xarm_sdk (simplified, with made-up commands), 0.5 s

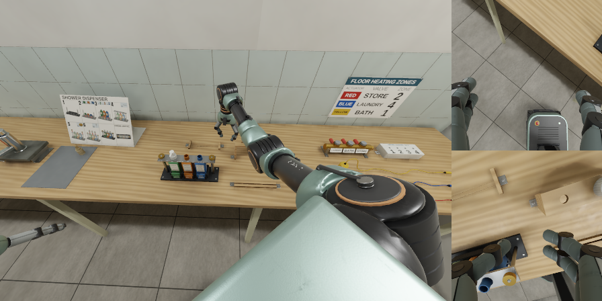R 630 -416 1022, 0 0 -100, -79 -61 0, 42, tips 0 -30 145, 12 29 147, -12 29 147. L 501 301 1124, 42 -6 -91, -2 -100 5, 126, tips 0 75 145, 12 -74 147, -12 -74 147. Base. Head -35 47. Camera 120 -46 1594, 55 -39 -73, -58 -82 0
right.set_servo_cartesian([629.8, -416.2, 1022.1, 179.8, 0.0, -52.2])
right.set_gripper_position(284)
right.move_thumb(0.0, -30.1, 145.4)
right.move_index(11.5, 29.2, 146.8)
right.move_middle(-11.5, 29.2, 146.9)
left.set_servo_cartesian([501.2, 301.3, 1123.8, 176.6, -24.8, 0.5])
left.set_gripper_position(850)
left.move_thumb(0.0, 75.1, 145.4)
left.move_index(11.5, -74.1, 146.5)
left.move_middle(-11.5, -74.1, 146.5)
base.move(0.0, 0.0, 0.0)
head.move(-35.3, 47.1)

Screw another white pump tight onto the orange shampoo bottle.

right.set_servo_cartesian([610.8, -454.2, 1037.1, 179.6, 0.0, 3.1])
right.move_thumb(0.0, -30.2, 145.4)
right.move_index(11.5, 30.0, 146.8)
right.move_middle(-11.5, 29.8, 146.8)
left.set_servo_cartesian([500.9, 301.4, 1123.8, 176.7, -24.7, 0.5])
base.move(-0.1, 0.3, 0.0)
